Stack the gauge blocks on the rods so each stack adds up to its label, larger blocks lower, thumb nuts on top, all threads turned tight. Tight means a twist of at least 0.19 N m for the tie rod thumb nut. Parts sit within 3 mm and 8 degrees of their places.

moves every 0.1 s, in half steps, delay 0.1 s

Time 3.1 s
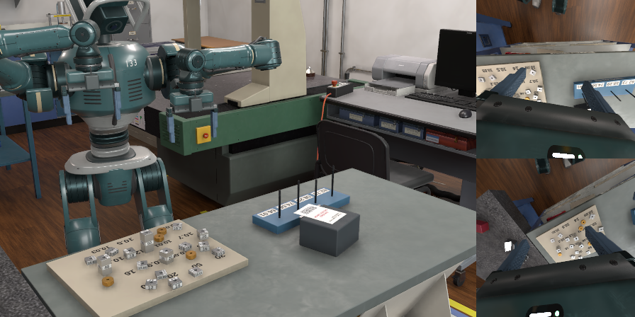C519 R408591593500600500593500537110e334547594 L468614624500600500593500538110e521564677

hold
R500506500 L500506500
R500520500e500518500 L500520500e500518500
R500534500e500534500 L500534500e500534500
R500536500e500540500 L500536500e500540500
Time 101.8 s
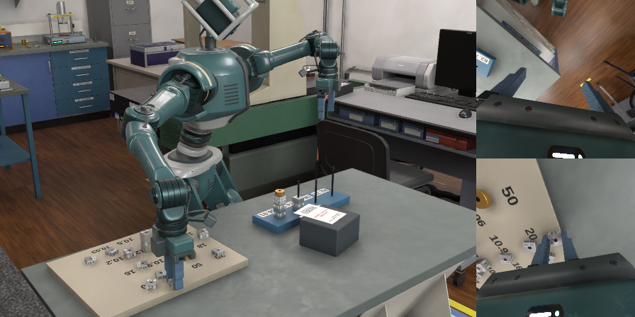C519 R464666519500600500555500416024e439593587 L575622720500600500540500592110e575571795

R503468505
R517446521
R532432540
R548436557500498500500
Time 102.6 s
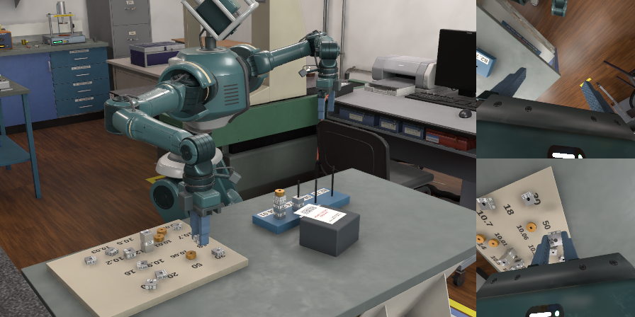C519 R479647538500600499556499417024e427588591 L575622720500600500540500592110e575571795

R568478583502496500500
R566478584
R566478586502496500500
R568478585502496500500
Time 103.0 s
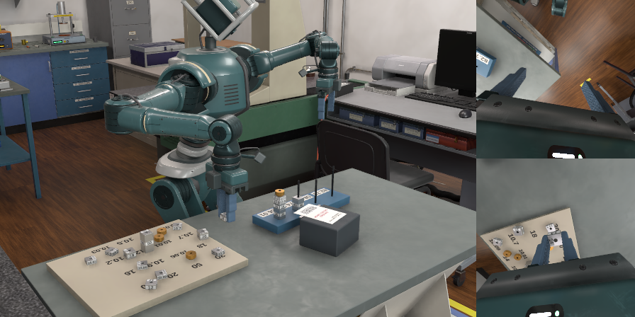C519 R494642556500600499559500419024e427588591 L575622720500600500540500592110e575571795

R568478583502496500500
R566478584500496500500
R566478584500496500500
R566478584502496500500e558504483
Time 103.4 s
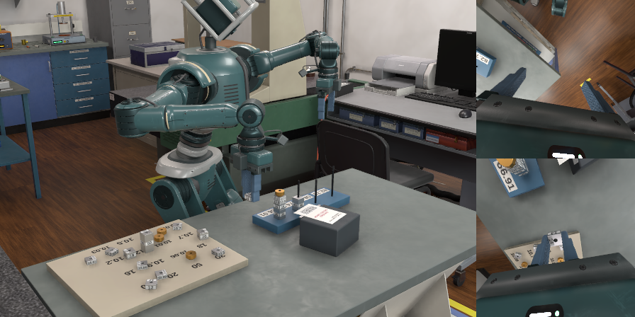C519 R509637575499600499561500421024e435589588 L575622720500600500540500592110e575571795

R566478584502496500500e562500486 Le500498498
R568478583
R568478583500496498500
R566478586
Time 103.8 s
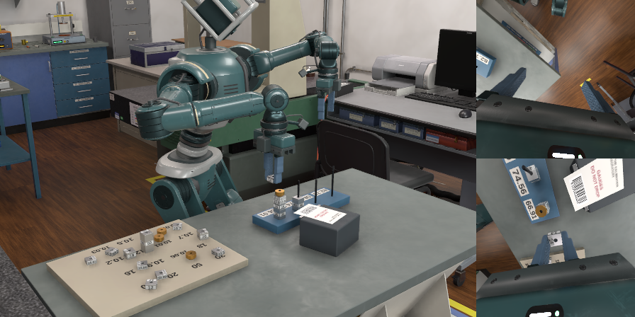C519 R524632593500600500563500422024e449590585 L575623720500600500540500592110e575571795

R564482584502496500500
R560488575502496500500
R550494560500496500500
R534504542
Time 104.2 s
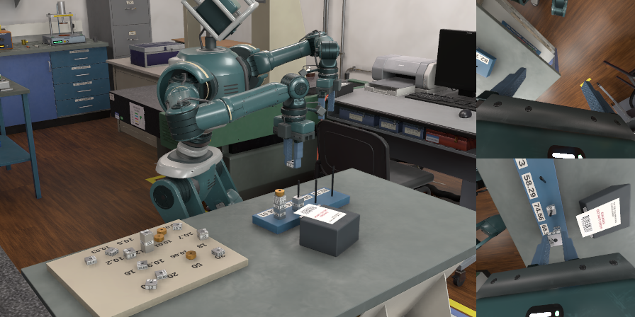C519 R538628610500600500566500424024e467591585 L575622720500600500540500592110e575571795

R517510523
R506508509
R500502502502498500500
hold
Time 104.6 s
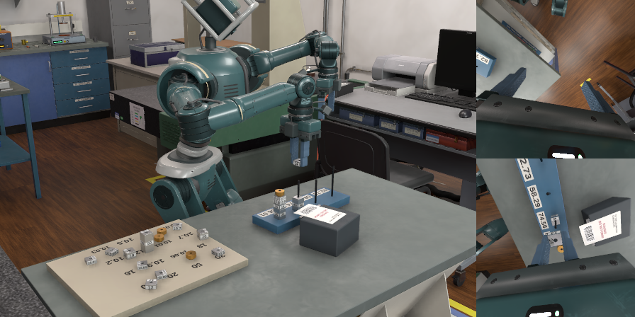C519 R541630615500600500566500425024e474591586 L575622720500600500540500592110e575571795

R500500500500500500500
hold
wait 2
R500508500
R500520498e496498499
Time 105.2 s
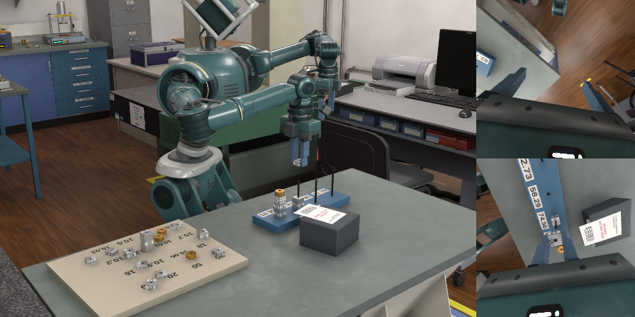C519 R541630615500600500566500425024e474591586 L575622720500600500540500592110e575571795

R500532498
R500538500
R500538500
R500532500
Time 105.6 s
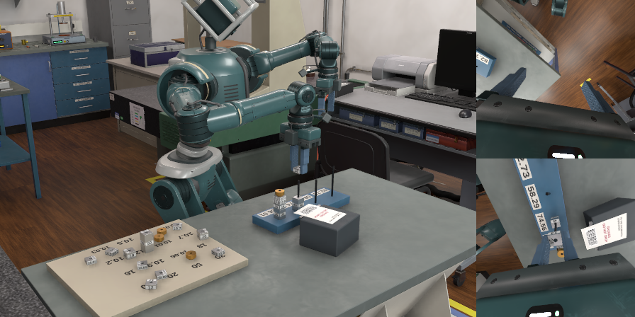C519 R542636615500600500566500425024e473593586 L575622720500600500540500592110e575571795

R500520500
R500512500
hold
hold
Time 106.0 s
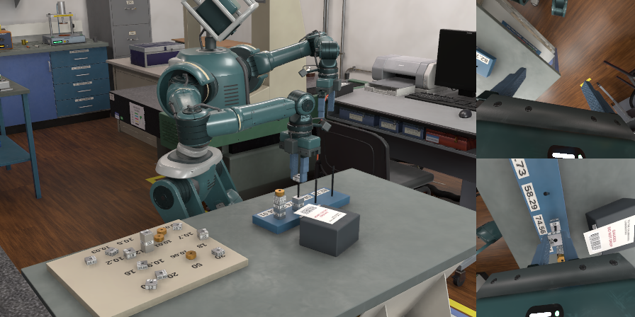C519 R541641615500600500566500425024e473594586 L575622720500600500540500592110e575571795

hold
R500508502
R500520502
R500534500
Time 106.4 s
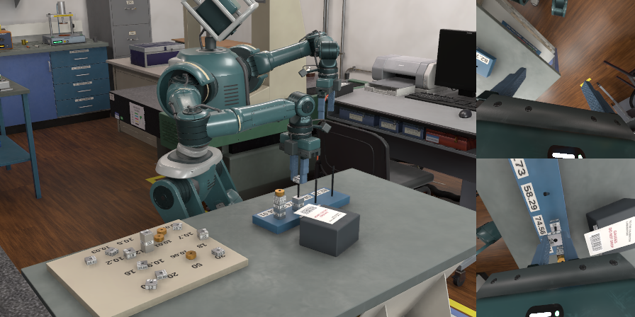C519 R541643615500600500566500425024e473595586 L575622720500600500540500592110e575571795

R500540500
R500538500
R500532500
R500522502
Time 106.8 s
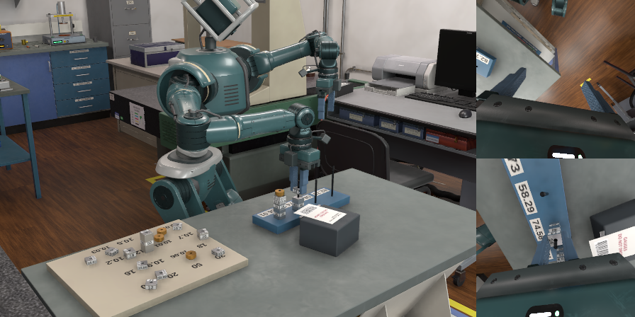C519 R542651615500600500566500425024e472597586 L575622720500600500540500592110e575571795

R500512502
R500504500
hold
hold
R500498500500500500512
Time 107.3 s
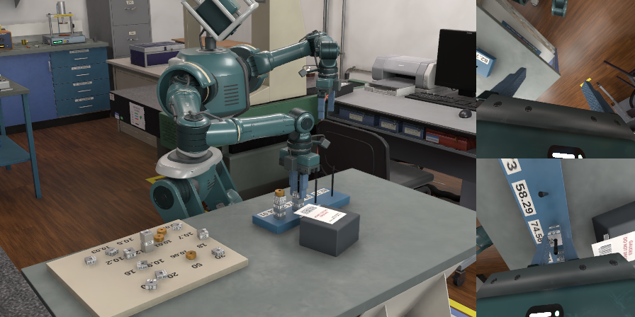C519 R541653615500600500566500425024e472599586 L575622720500600500540500592110e575571795

hold
hold
hold
hold
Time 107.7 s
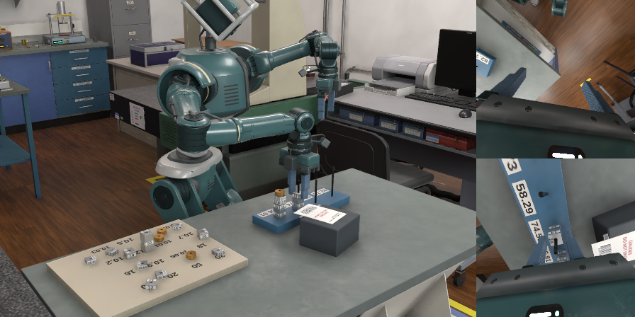C519 R541653615500600500566500425036e472599586 L575622720500600500540500592110e575571795

hold
R500484500
R500466498
R492440490
R481422480
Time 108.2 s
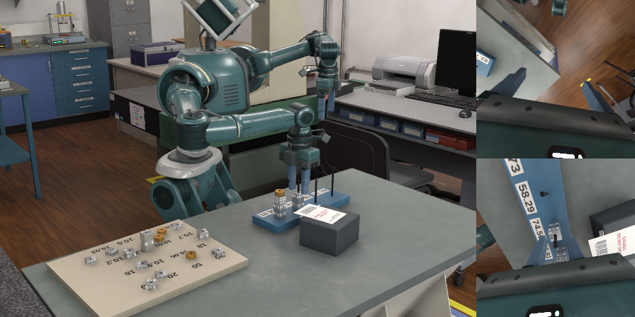C519 R541648614500600500566500425036e472597586 L575622720500600500540500592110e575571795

R464430459
R445454439
R434484427
R429508422
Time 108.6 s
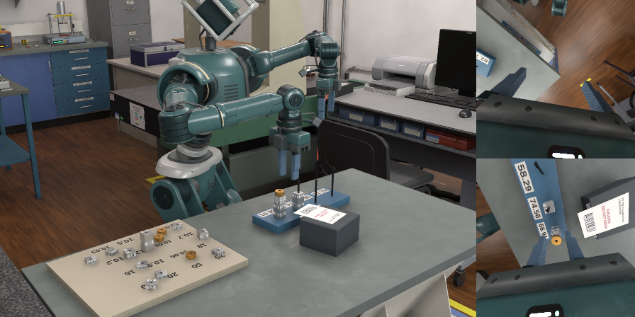C519 R532635604500600500566500425036e463592585 L575622720500600500540500592110e575571795

R429526422
R430532424
R430534424498498500500
R429536422
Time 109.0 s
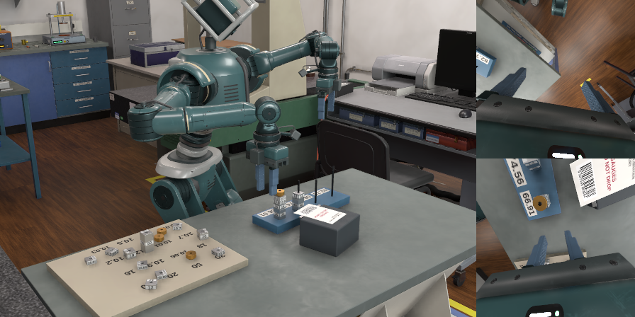C519 R516641587500600500567500425036e443591586 L575622720500600500540500592110e575571795

R429536422
R432534423
R432534425500498502500
R432536427
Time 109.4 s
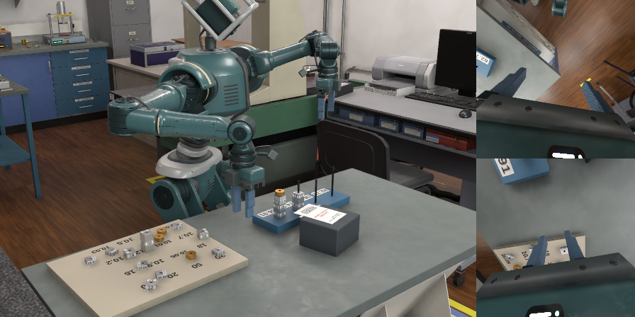C519 R500648570500600500567500426036e430589590 L575622720500600500540500592110e575571795

R440538434
R451536445
R470530466
R484522483
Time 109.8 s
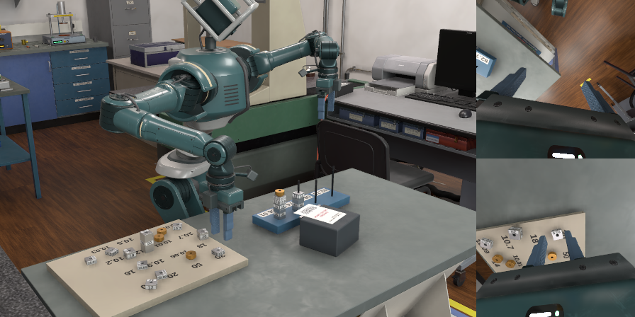C519 R488656557500600500568500426036e424587593 L575622720500600500540500592110e575571795

R495512495
R498504498
R500500500
hold
hold
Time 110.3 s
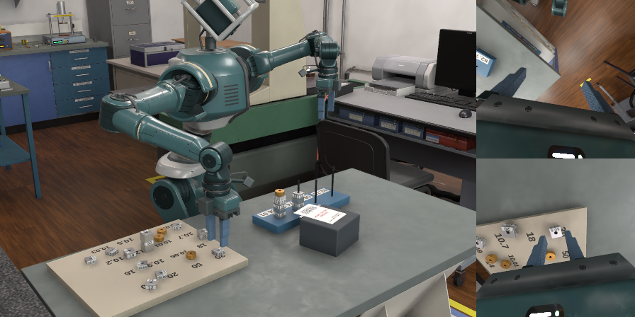C519 R487659556500600500568500426036e424587593 L575622720500600500540500592110e575571795

hold
R500508500
R500516500
R500526500
R500530500
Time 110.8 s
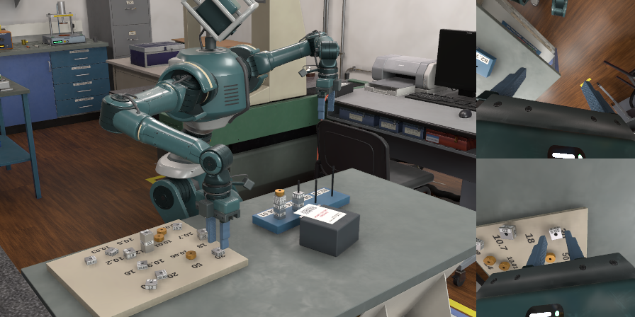C519 R487661556500600500568500426036e425587592 L575622720500600500540500592110e575571795

R500524500
R502514500500498498484
R500508500
R500504500500500500500
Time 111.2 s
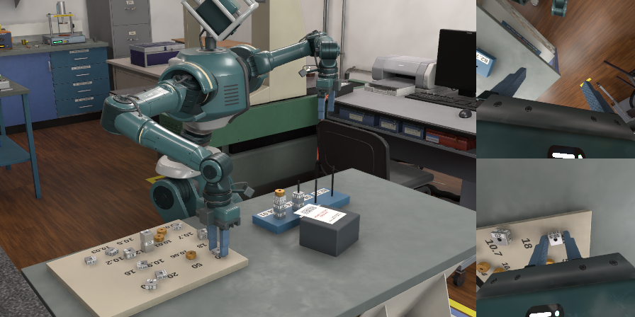C519 R487666555500600500568500427026e426588592 L575622720500600500540500592110e575571795

hold
hold
R500488500
R503470503
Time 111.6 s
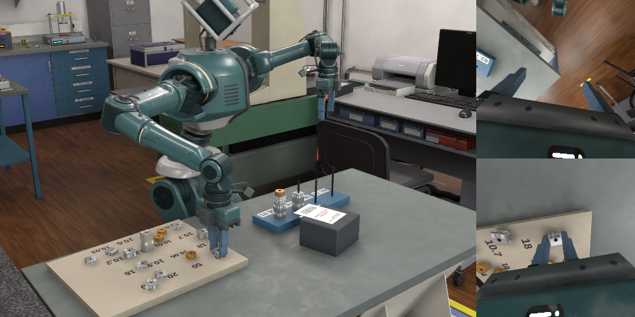C519 R487665556500600500568500427023e426588592 L575622720500600500540500592110e575571795

R516446515
R529432530
R543432548
R555442561
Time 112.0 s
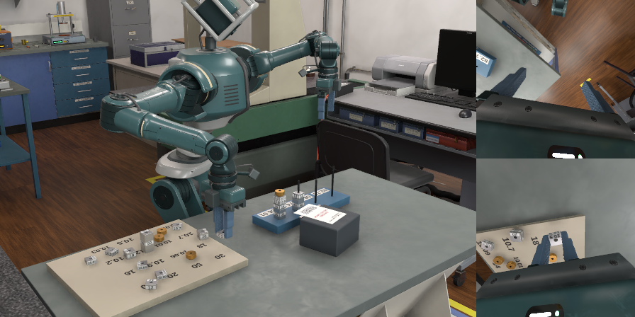C519 R491653560500600500568500427023e425587592 L575622720500600500540500592110e575571795

R562452568
R565462571500502500500
R566466573
R568468575e555510479
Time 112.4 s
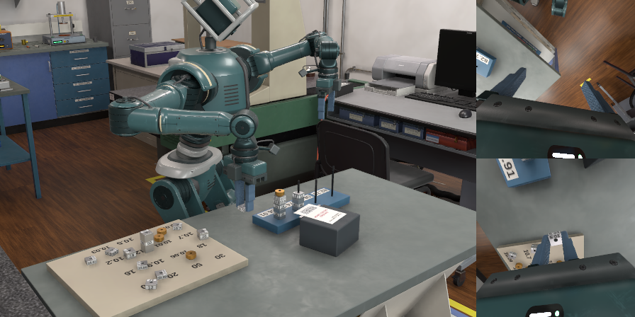C519 R505643575500600499568499426023e430589590 L575622720500600500540500592110e575571795

R568468575e564504482 Le500496498
R568468575
R568468573502502500500
R566470575
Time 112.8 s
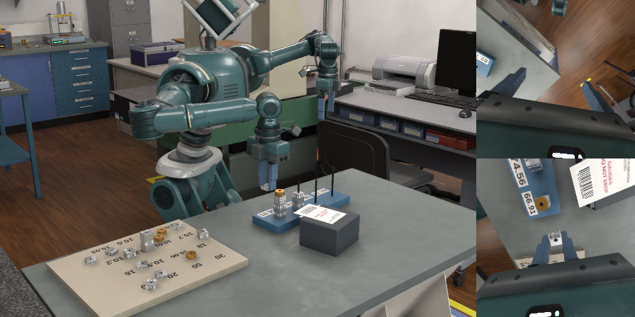C519 R520636592500600500567500426023e444590586 L575623720500600500540500592110e575571795

R568470575
R566472573
R558480565
R549488555
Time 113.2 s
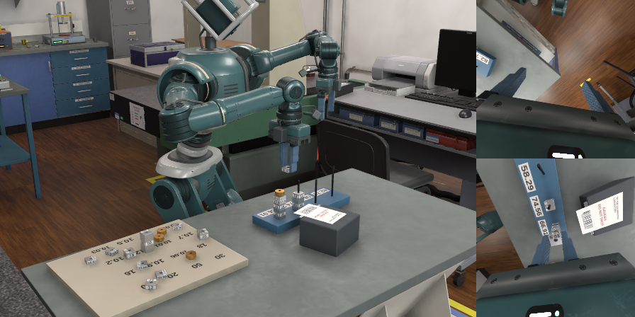C519 R535630608500600500567500426023e463591585 L575622720500600500540500592110e575571795

R533498536500502500500
R519506520e521498503
R508508508e506496501
hold
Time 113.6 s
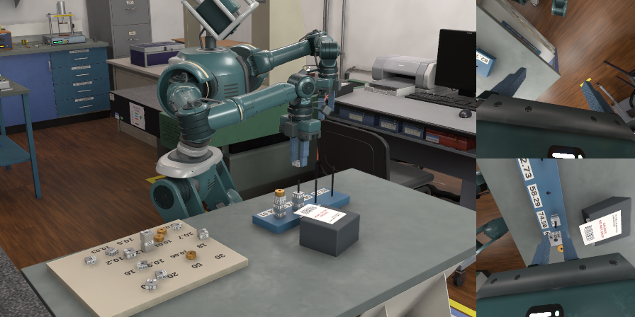C519 R541630615500600500566500425023e474591586 L575622720500600500540500592110e575570795

hold
hold
hold
R500508500
R500518500
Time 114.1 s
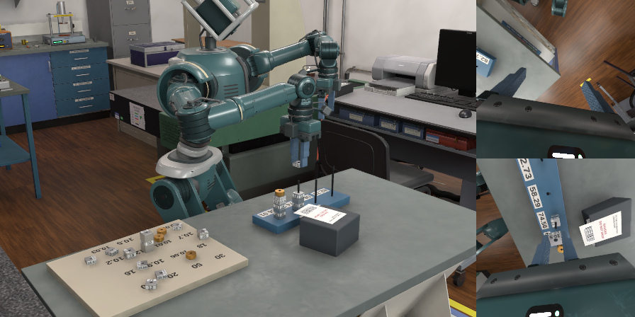C519 R541630615500600500566500425023e474591586 L575622720500600500540500592110e575571795

R502532500
R502540502
R500538500
R500530500
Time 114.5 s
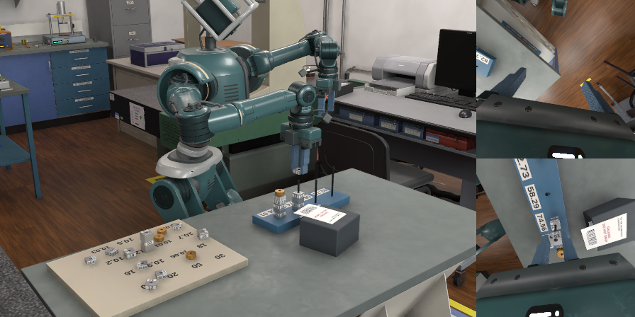C519 R542636615500600500566500425023e474593586 L575622720500600500540500592110e575571795

R500522500
R500512502
R498506500
hold
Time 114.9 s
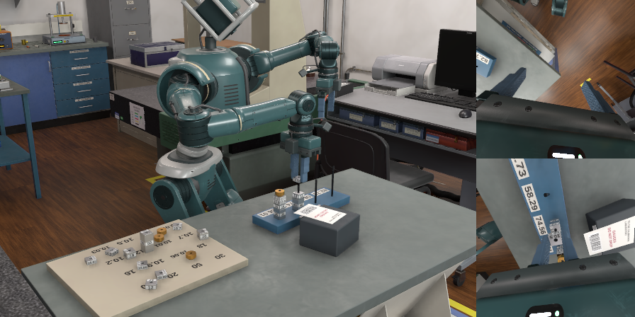C519 R542641615500600500566500425023e473595586 L575622720500600500540500592110e575571795

hold
hold
R502510500
R500522500
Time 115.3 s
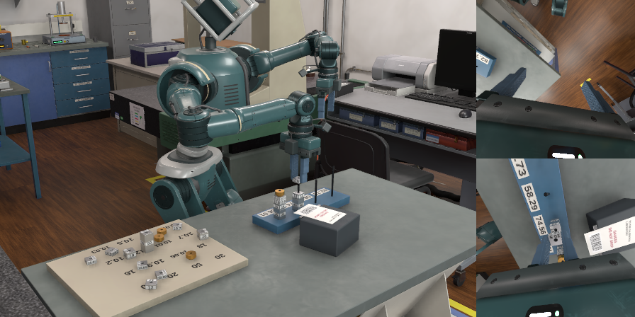C519 R542642615500600500566500425023e473595586 L575622720500600500540500592110e575571795

R500530500
R500534500
R500526500
R500516502
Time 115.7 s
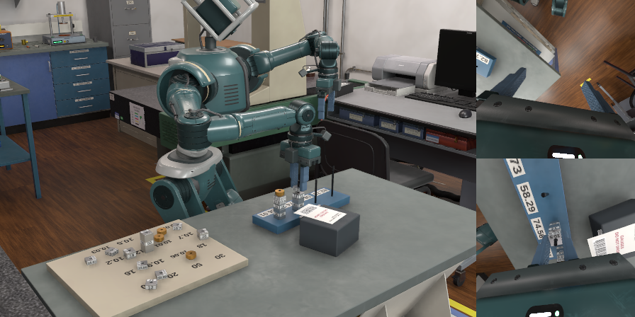C519 R542649615499600500566500425023e473597586 L575622720500600500540500592110e575571795

hold
hold
hold
R500498500500500498513
hold
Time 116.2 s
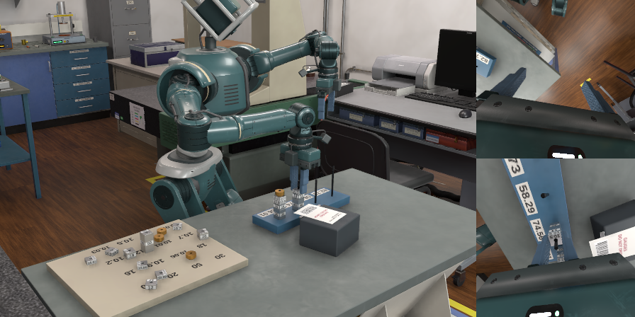C519 R542650615500600500566500425023e473598586 L575622720500600500540500592110e575571795

hold
hold
hold
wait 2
R500484498
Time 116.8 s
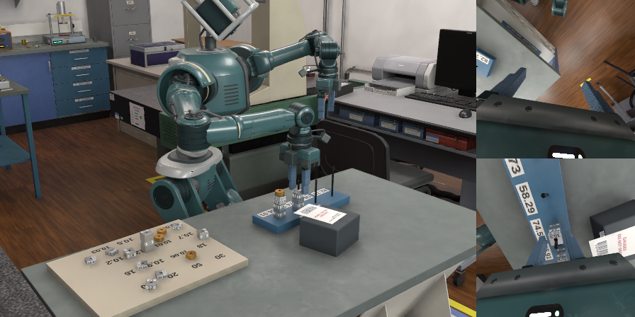C519 R542650615500600500566499425036e473598586 L575622720500600500540500592110e575571795

R495468495
R478456482
R456454467
R435468449500502502500
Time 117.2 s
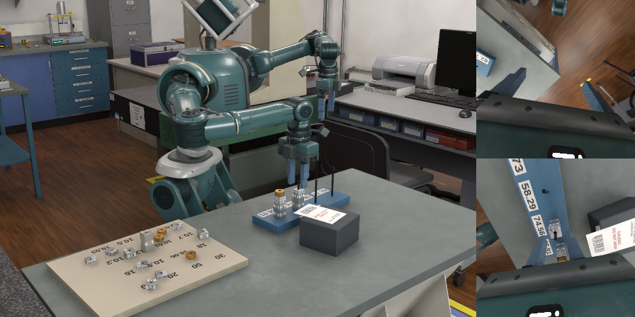C519 R540644613501600500566499425036e470596586 L575623720500600500540500592110e575571795

R420486438500506502500
R414502435500510500500
R414510435500514500500
R416514435500514502500
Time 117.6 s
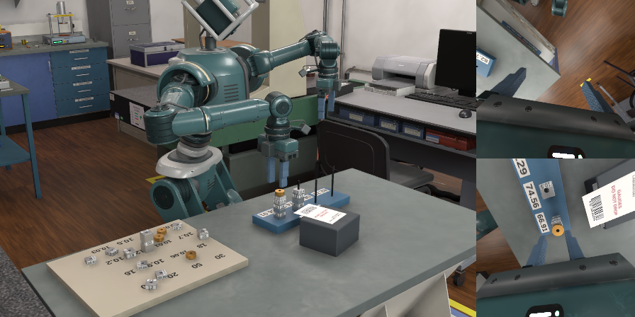C519 R523640601501600500563500422036e450592585 L575622720500600500540500592110e575571795

R416516435500514502500
R416516435500514500500
R414516435500514500500
R414516435498514500500
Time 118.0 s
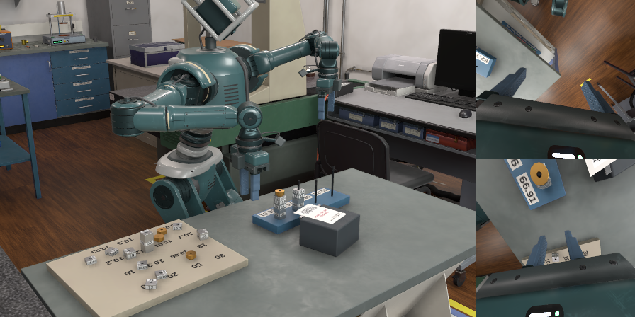C519 R504643587500600500554500416036e429588590 L575622720500600500540500592110e575571795

R416516435498514500500e438484534
R418516434500514502500e446490533
R417516432500514500500e456492530
R416516435500514500500
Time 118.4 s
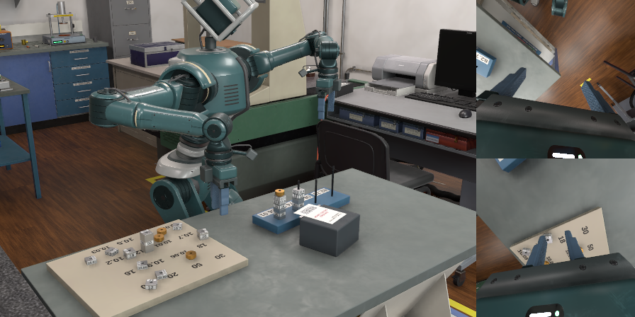C519 R485647573500600500545500411036e415584598 L575622720500600500540500592110e575571795

R416516435500514500500
R416516435498514502500
R416516435498514502500
R416516435500514500500e486504511
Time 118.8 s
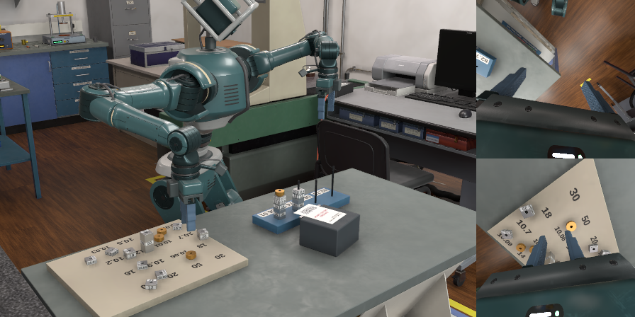C519 R466651558500600500535500406036e409582603 L575622720500600500540500592110e575571795

R416520437500514500500
R426522445498514500500
R440524454498514500500
R462522469500510500500
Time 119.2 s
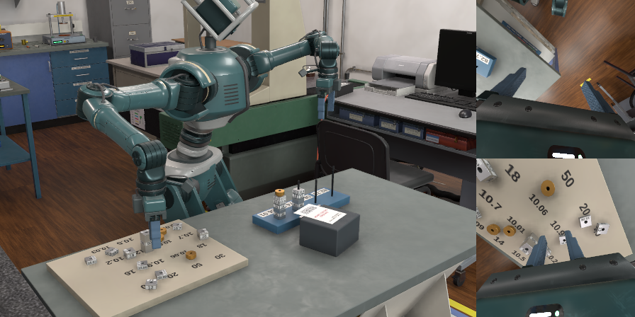C519 R448655545500600500525500403036e407582605 L575622720500600500540500592110e575571795

R480518484500506502500
R492510494
R500504498498502500500
hold
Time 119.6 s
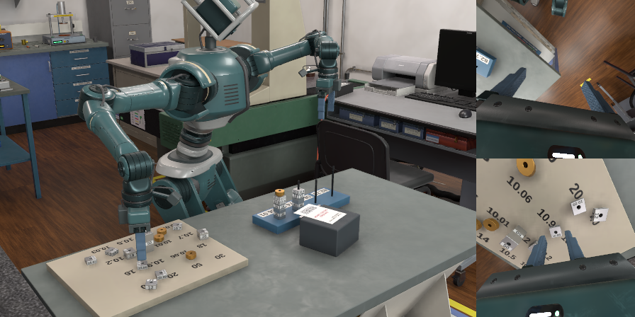C519 R443659540500600500519500402036e408583603 L575622720500600500540500592110e575571795

hold
hold
R500506500
R500516500
R502528500
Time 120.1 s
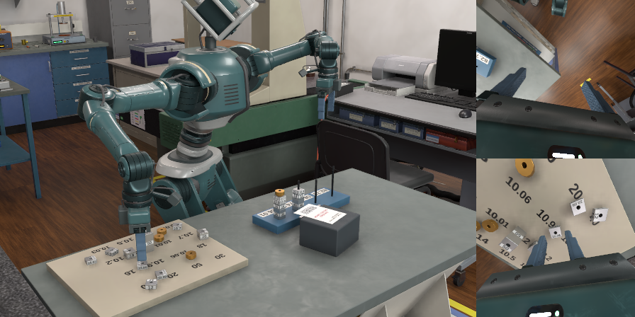C519 R443659540500600500519500402036e408583603 L575622720500600500540500592110e575571795

R502532500
R500526502
R500514502
R500506500
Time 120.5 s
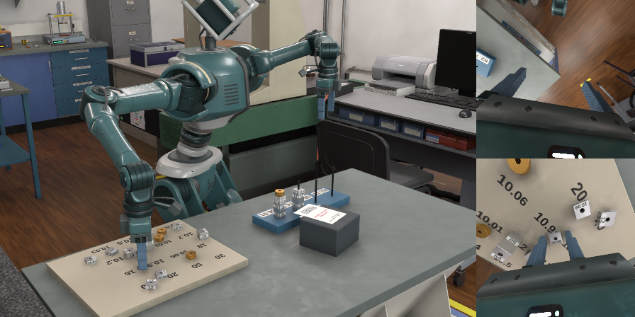C519 R443665540500600500519500402036e410584602 L575622720500600500540500592110e575571795

hold
hold
R500500500500500500483
hold
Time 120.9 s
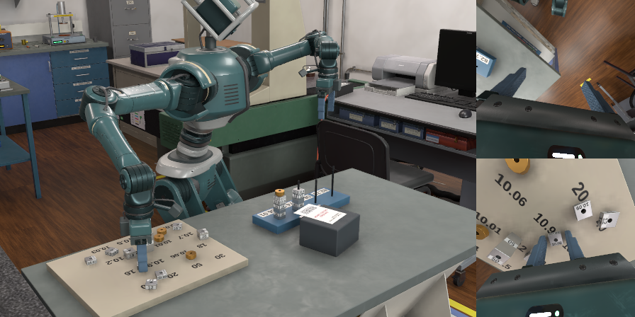C519 R443666540500600500519500402036e410584602 L575622720500600500540500592110e575571795

R500502500
hold
hold
hold
R500486500
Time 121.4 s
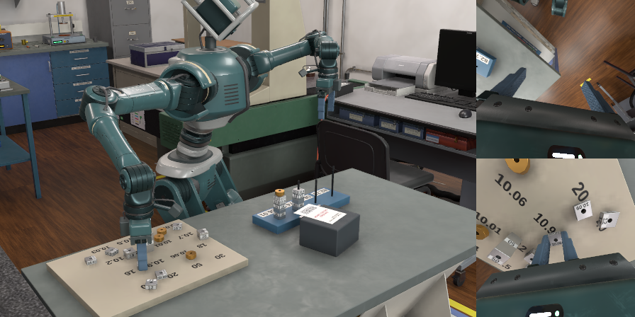C519 R443666540500600500519500402023e410584602 L575622720500600500540500592110e575571795

R505468503
R522446516e485496514
R542434532e485494514
R560438546500498500500e488494511
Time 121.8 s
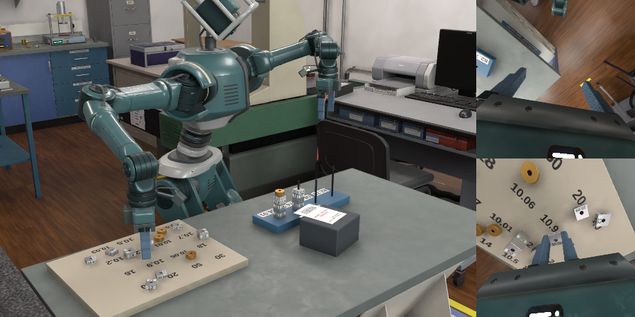C519 R446658543500600499519499402023e408583603 L575623720500600500540500592110e575571795

R572450558502494500500e497498503
R581462562502490500500 L500500500
R584472563500486500500
R584476565500486500500
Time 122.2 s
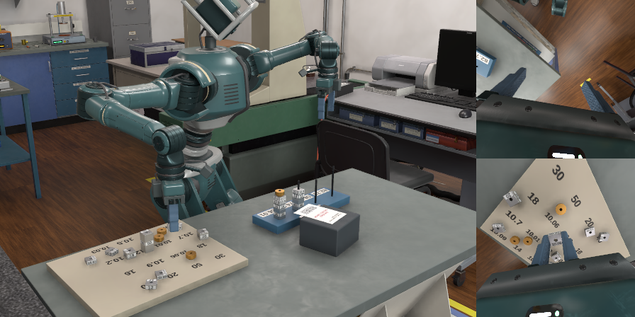C519 R463647555500600500524500403023e407582605 L575622720500600500540500592110e575570795

R585478567502486500500
R584478565502486500500
R584478565502486500500
R586478565500486500500
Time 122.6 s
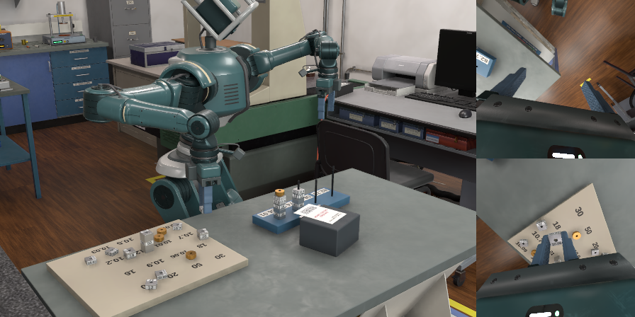C519 R481642569500600500535500406023e412583600 L575622720500600500540500592110e575570795

R586478565500486498500
R584478565502486498500
R584476565502486500500
R584478565500486500500
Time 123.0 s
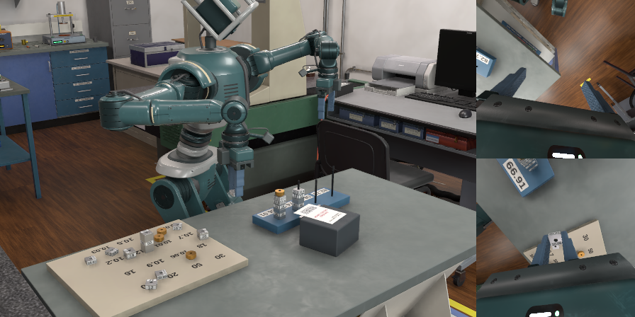C519 R500637584500600500545500411023e424586593 L575622720500600500540500592110e575570795

R584478565500486500500
R584478565500486500500
R586478565502486498500e602510481
R586478565502486498500
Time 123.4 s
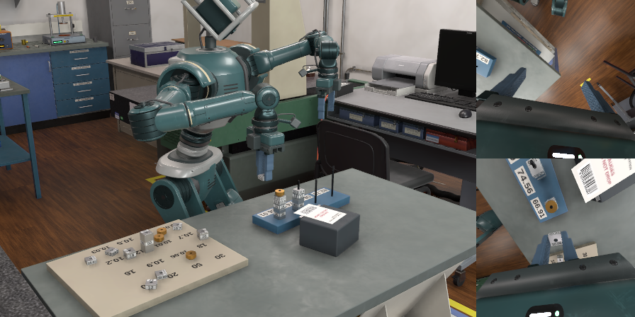C519 R519632598500600500554500416023e444591586 L575622720500600500540500592110e575570795

R584478563500486500500
R575488559500486500500
R562496550500486500500
R540504532500488500500
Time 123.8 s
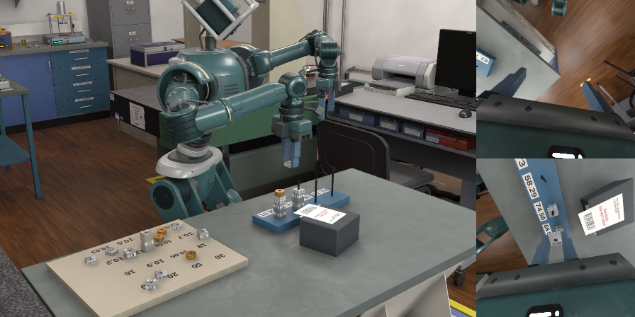C519 R537628611500600500563500422023e467592585 L575622720500600500540500592110e575571795

R522510518
R510508508502498498500
hold
hold
